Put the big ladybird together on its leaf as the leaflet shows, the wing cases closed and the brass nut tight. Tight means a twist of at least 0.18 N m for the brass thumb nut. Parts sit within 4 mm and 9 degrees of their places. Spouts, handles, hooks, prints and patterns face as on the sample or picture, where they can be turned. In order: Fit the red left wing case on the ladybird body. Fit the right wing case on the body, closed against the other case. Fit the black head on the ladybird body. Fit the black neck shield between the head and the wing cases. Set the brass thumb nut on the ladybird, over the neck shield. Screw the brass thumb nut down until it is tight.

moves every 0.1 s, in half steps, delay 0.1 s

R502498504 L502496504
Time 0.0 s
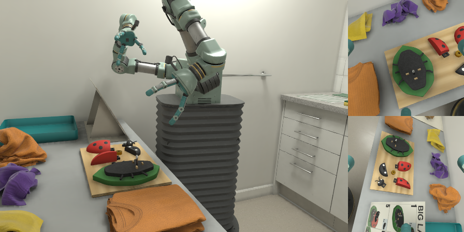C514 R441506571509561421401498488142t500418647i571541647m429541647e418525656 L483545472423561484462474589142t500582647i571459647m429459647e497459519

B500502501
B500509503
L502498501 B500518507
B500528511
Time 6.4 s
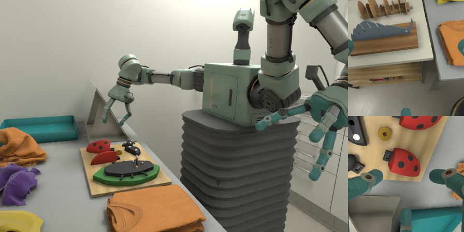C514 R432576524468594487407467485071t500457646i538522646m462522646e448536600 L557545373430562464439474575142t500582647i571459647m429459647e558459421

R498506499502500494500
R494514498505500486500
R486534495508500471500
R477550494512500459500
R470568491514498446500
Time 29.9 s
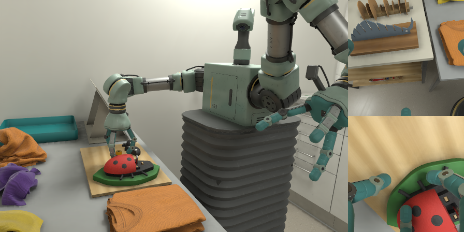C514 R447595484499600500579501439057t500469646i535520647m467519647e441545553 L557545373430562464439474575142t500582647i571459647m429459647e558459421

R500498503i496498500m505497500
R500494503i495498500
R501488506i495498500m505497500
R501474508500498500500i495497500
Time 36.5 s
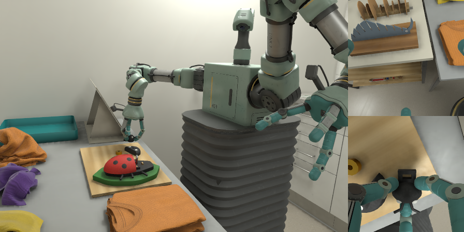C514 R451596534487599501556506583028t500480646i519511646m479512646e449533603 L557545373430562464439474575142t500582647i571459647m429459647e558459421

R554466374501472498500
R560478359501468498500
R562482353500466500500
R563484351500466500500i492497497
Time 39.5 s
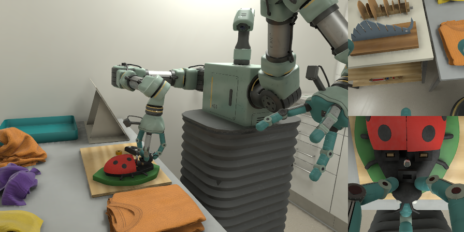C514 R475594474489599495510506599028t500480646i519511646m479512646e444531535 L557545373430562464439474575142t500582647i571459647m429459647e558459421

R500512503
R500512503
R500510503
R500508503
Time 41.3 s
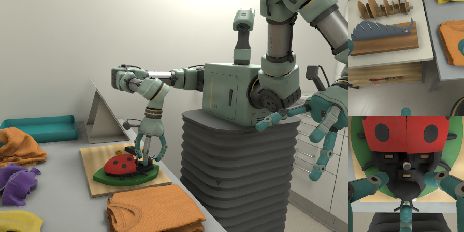C514 R475595474489599495510506599071t500457647i536521647m461522647e443531536 L557545373430562464439474575142t500582647i571459647m429459647e558459421

R488444558500490503500m486508500
R480446591500484503500i509505499m493504499
R471456624500478503500
R465464649502472504500
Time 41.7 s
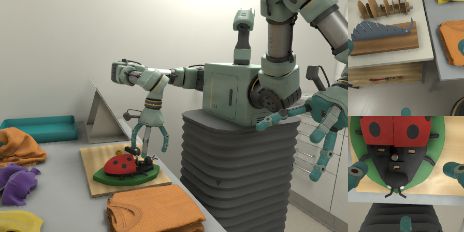C514 R474587482489599495504506600113t500435647i556532647m444532647e441525547 L557546373430562465439474575142t500582647i571459647m429459647e558459421

R461472663501470506500
R462476669503470507500
R463480660503472507500
R467482643504474505500
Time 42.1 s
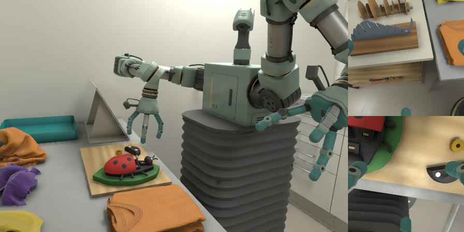C514 R467583506487599493489506599114t500435647i557533646m444532646e441521575 L557545373430562464439474575142t500582647i571459647m429459647e558459421

R475486612502478504500
R483488579
R492492546502492501500
hold
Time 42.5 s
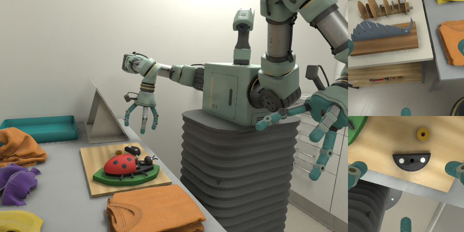C514 R463581523486599492478505597114t500435647i557533646m444532646e446520594 L557545373430562464439474575142t500582647i571459647m429459647e558459421

hold
R500498503
hold
hold
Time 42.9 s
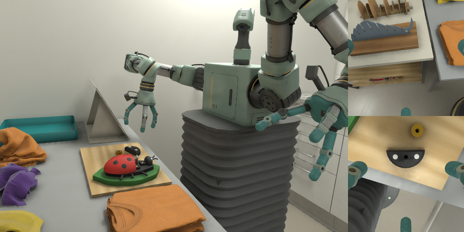C514 R463581525486599493477504597114t500435647i557533646m444532646e447520595 L557545373430562464439474575142t500582647i571459647m429459647e558459421

R499506502501500498500
R496518499503500495500
R491538496505500489500
R487558494508500486500
R484576491508500481500
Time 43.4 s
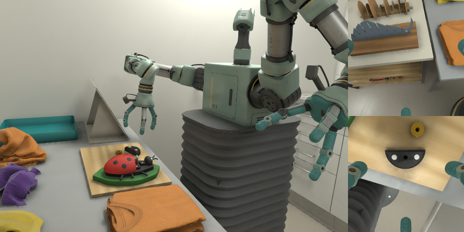C514 R462585524490599495477503597114t500435647i557533646m444532646e446523594 L557545373430562464439474575142t500582647i571459647m429459647e558459421

R484586491508500481500
R487586494508498486500
R491580496505498489500
R497564498
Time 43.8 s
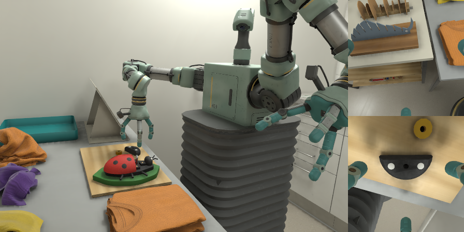C514 R460597523498600499477500597114t500435647i557533646m444532646e445529592 L557545373430562464439474575142t500582647i571459647m429459647e558459421

R500548500
R500530500
R502518501
hold
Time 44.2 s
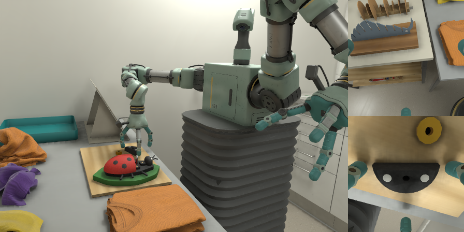C514 R459605523500600500476500597114t500435647i557533646m444532646e444534591 L557545373430562464439474575142t500582647i571459647m429459647e558459421

hold
hold
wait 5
Rt500511500i488493501
hold
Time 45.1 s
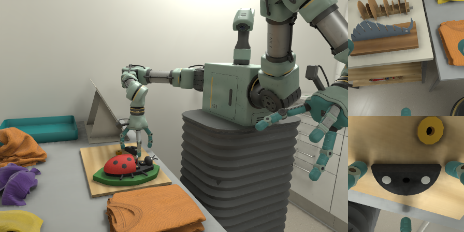C514 R459606523500600500476500597111t500438647i554531647m444532646e444535591 L557545373430562464439474575142t500582647i571459647m429459647e558459421

Rt500510500i489494500
R503498500t500509499i491494499
Rt500510500i490491500
hold
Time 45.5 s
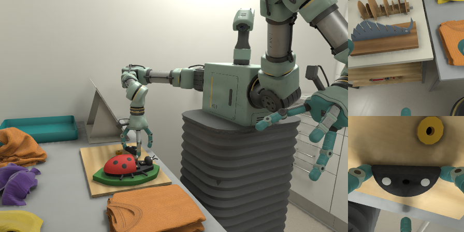C514 R459606523500600500476500597102t500444647i547530647m444532646e444535591 L557545373430562464439474575142t500582647i571459647m429459647e558459421

Rt500508500i492490500
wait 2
R502488501
R500478500
R502458494500502500500
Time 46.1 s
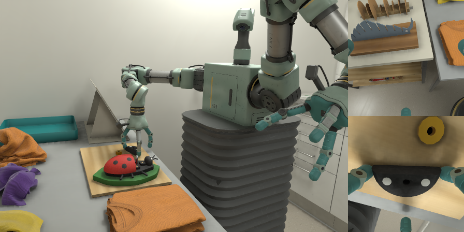C514 R459605523500600500476500597102t500444647i547530647m444532646e444535591 L557545373430562464439474575142t500582647i571459647m429459647e558459421

R506442485500504500500
R512432462500508500500
R516430436500512500500
R524438404500516500500
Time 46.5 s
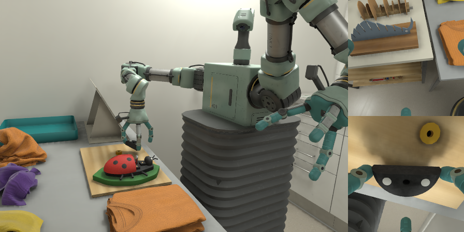C514 R460597520500600500479500598102t500444647i547530647m444532646e444531589 L557545373430562464439474575142t500582647i571459647m429459647e558459421

R528446380500522500500
R533454364499524502500
R535460356500526500500
R535462353499526502500
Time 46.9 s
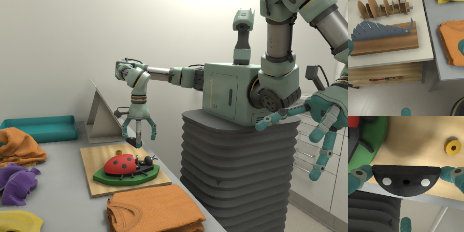C514 R464589499500600500491500600102t500444647i547530647m444532646e440526565 L557545373430562464439474575142t500582647i571459647m429459647e558459421

R534466358499526502500
R531474373497524500500
R527486392497520500500
R520502423498514499500
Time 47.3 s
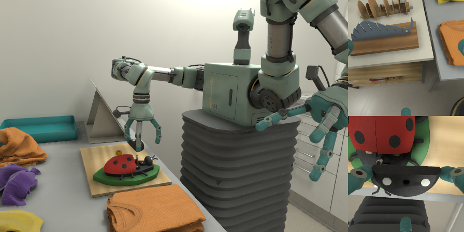C514 R469585480499600500503500600102t500444647i547530647m444532646e441525547 L557545373430562464439474575142t500582647i571459647m429459647e558459421

R513514450
R507516476500504500500
R504514491
R501508498499502502500
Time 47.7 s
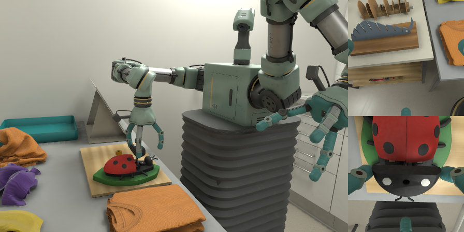C514 R471587472500600500508500600102t500444647i547530647m444532646e444526537 L557545373430562464439474575142t500582647i571459647m429459647e558459421

hold
hold
hold
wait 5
R499498504500500497500
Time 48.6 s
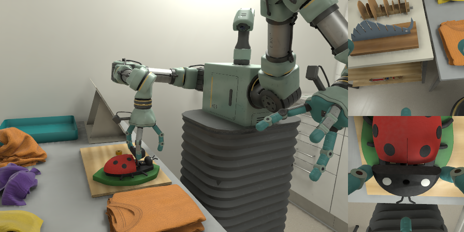C514 R471588472499600500508500600102t500444647i547530647m444532646e443527536 L557545373430562464439474575142t500582647i571459647m429459647e558459421

hold
hold
R499498504500500497500
R499498504500500497500
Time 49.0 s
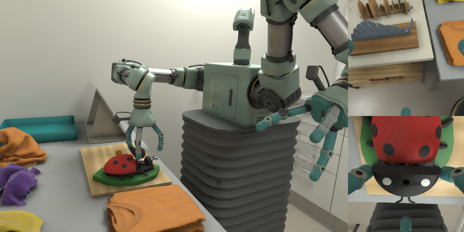C514 R471588472501600500508500600102t500444647i547530647m444532646e443527537 L557545373430562464439474575142t500582647i571459647m429459647e558459421

hold
hold
hold
R502500501
R502502501
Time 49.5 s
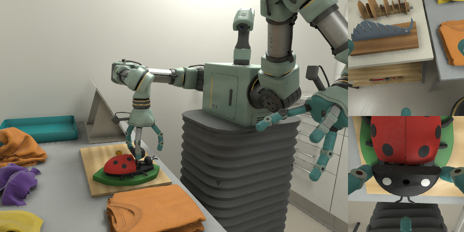C514 R470588472502600500508500600102t500444647i547530647m444532646e443527538 L557545373430562464439474575142t500582647i571459647m429459647e558459421

R502506501
R502512501
R502520501
R502528501
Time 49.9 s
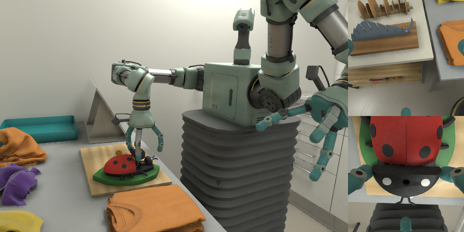C514 R470589472502600500508500600102t500444647i547530647m444532646e443528537 L557545373430562464439474575142t500582647i571459647m429459647e558459421

R500530503
R500530503
R500522503
R500516503
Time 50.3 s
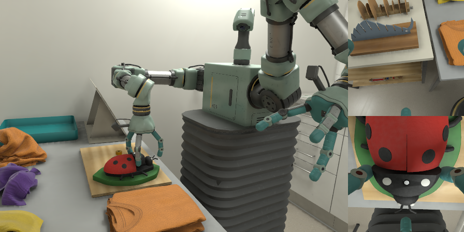C514 R470594472502600500508500600102t500444647i547530647m444532646e443532537 L557545373430562464439474575142t500582647i571459647m429459647e558459421

hold
hold
hold
hold
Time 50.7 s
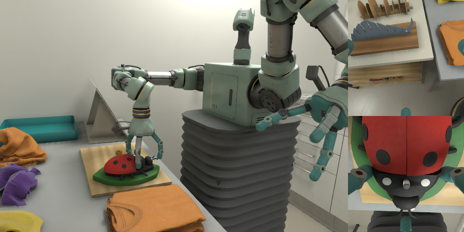C514 R470596472502600500508500600102t500444647i547530647m444532646e443533537 L557545373430562464439474575142t500582647i571459647m429459647e558459421

R502500504t500504500i496495500
Rt500501500i500500501
Rt500498500i501501500m499501500
R500496503t500497500i502501500m497502500
R500488503t500496500i503501500
R499478504m499500500
R495462514499494502500t500497500i505501500m502498500
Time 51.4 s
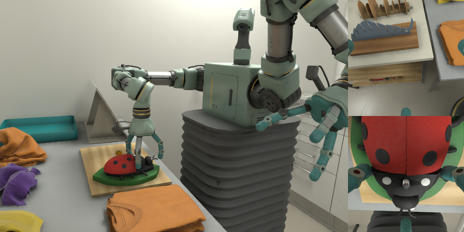C514 R470595472502600500508500600109t500440647i550532647m441534647e443532537 L557545373430562464439474575142t500582647i571459647m429459647e558459421

R489452529498486506500t500497500m503498500
R477448557496472509500i504500499
R464450585494458515500t500498500
R450462616494442523500
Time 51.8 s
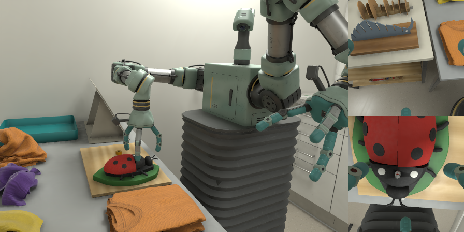C514 R467588478498600498497502600112t500437647i555533647m444532647e442526544 L557546373430562465439474575142t500582647i571459647m429459647e558459421

R440470637493432527500
R434476649495426531500
R434480652499424533500i500499500
R438482643501428533500
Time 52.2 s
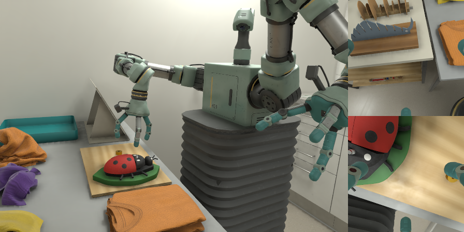C514 R457584499484598491461502592112t500436647i555532646m444532647e441519569 L557545373430562464439474575142t500582647i571459647m429459647e558459421

R446486628504436530500
R458488600505450523500
R471492572505466518500
R484494540503480510500
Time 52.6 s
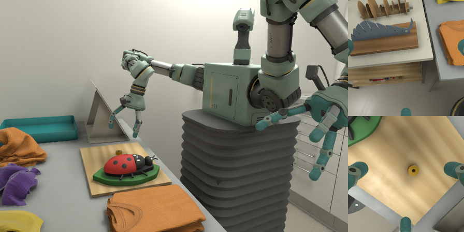C514 R449582516474596486436494576112t500436647i555532646m444532647e446517591 L557545373430562464439474575142t500582647i571459647m429459647e558459421

R492496519501490506500
hold
hold
hold
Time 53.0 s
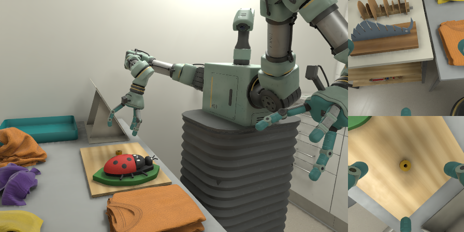C514 R448582518473595486432492573112t500436647i555532646m444532647e447517594 L557545373430562464439474575142t500582647i571459647m429459647e558459421

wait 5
R501500498501500498500t500508500i492496500m508496500
R498504499502500497500t500512500i489494500m511494500
R495510497505500493500i489494500m511494500
R491518496505500489500t500506500i489494500m511494500
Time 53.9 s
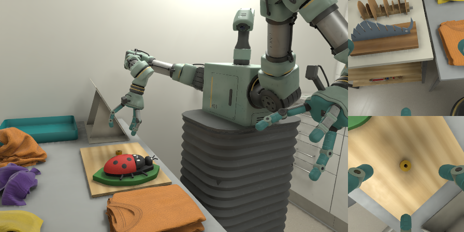C514 R448583518474596487432492573091t500447647i546527646m453527647e447517593 L557545373430562464439474575142t500582647i571459647m429459647e558459421

R487524494508500486500t500503500i490494500m511494500
R486530492510500483500t500504500i490494500m510494500
R484532491511500481500t500506500i490494500m510494500
R484534491509500480500t500511500i490494500m510494500
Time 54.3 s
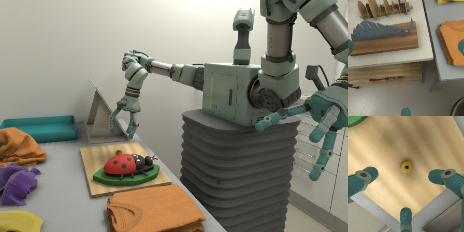C514 R446586517481598490432494573072t500451647i535521647m464521647e446518592 L557545373430562464439474575142t500582647i571459647m429459647e558459421

R483534490509500480500t500512500i490494500m511494500
R481534492509500480500t500512500i496497500m506497500
R483538493510500483500t500513500i496497500m505497500
R486542492509500484500t500502499i497498499m503498499
